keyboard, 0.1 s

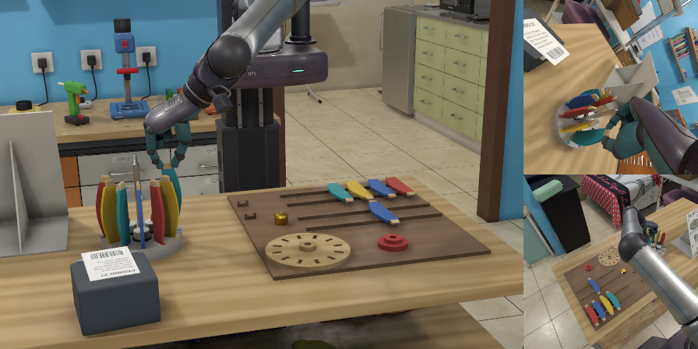R -189 394 1332, -10 95 29, -98 -3 -21, 5, tips 15 32 124, 16 59 125, 7 45 65, -11 42 58, -22 41 52. Base. Camera 561, -1 30 95, 100 3 0

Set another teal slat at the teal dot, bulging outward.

> f1 x5
